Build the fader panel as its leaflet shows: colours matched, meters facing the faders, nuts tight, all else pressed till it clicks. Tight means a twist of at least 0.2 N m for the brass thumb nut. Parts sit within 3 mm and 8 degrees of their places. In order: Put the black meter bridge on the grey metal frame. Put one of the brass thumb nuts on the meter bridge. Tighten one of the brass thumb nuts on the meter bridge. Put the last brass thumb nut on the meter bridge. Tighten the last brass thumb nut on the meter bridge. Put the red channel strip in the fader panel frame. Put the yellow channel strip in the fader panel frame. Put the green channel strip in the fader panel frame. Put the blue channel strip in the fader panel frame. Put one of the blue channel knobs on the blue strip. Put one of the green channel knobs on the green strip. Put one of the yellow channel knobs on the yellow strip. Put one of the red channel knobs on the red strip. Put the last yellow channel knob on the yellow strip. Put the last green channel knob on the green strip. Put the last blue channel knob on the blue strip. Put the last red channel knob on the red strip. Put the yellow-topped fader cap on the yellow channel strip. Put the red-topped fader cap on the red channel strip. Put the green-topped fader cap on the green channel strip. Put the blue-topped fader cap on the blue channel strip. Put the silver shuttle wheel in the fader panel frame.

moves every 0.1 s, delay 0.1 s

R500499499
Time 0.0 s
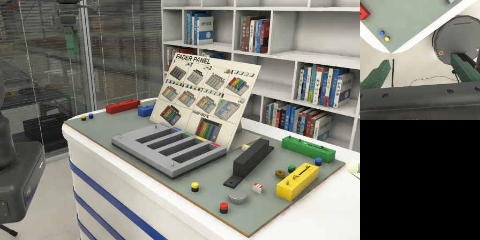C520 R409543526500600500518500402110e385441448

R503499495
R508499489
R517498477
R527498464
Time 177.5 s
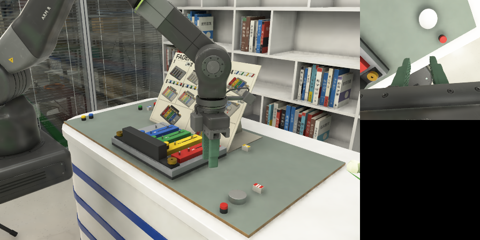C520 R518592416500600500523500403034e458464439

R515528472
R507533485499501499500
R502528494499501499500
R500520498
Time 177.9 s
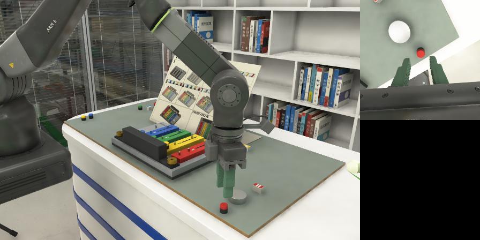C520 R523605406500600500520500402034e468475431

R499510500
hold
R499499501
hold
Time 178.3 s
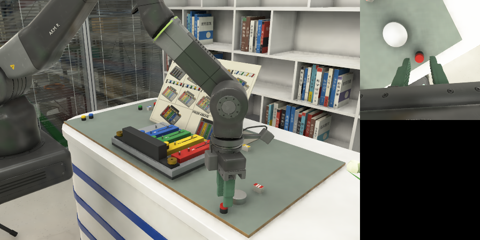C520 R524609405500600500519500402034e470478430

hold
hold
R498506500
R498512501
R498515501
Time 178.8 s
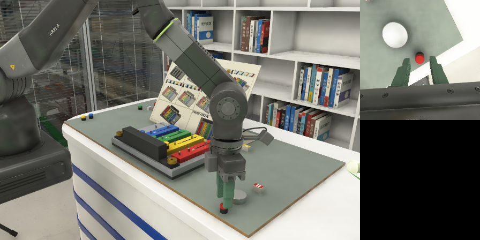C520 R523611405500600500519500402034e471479430

R498512500
R499507500
R499502500500500500466
hold
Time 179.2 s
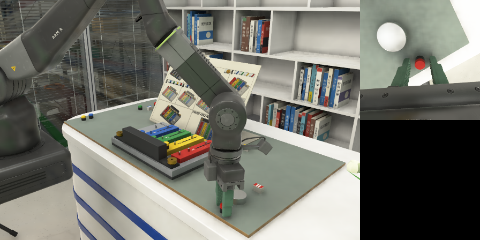C520 R523615406500600500519500402034e473482430

hold
hold
hold
hold
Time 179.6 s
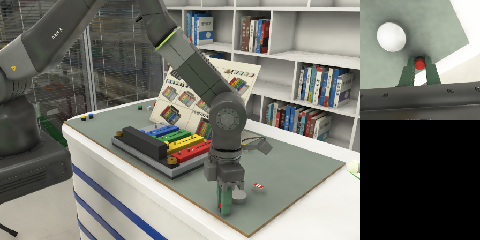C520 R523615406500600500519500402018e473482430

R499498500
R499491500
R498483502
R494474512
R488468524
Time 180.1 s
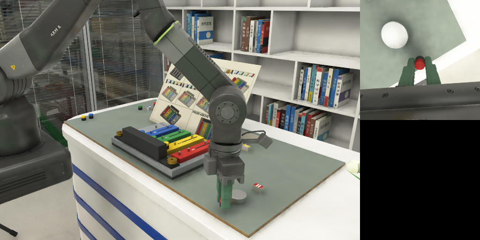C520 R523611406500600500519500402018e472480430

R480473538
R475482550
R473486556
R472486557
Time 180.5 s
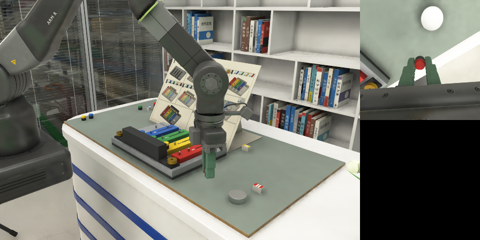C520 R514600424500600499519499402018e463468440

R472486557
R473488556
R475494550
R479501542
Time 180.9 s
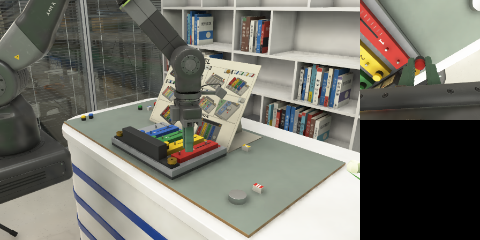C520 R503595449500600499519499402018e452460455

R487509525
R495513509
R499510501
hold
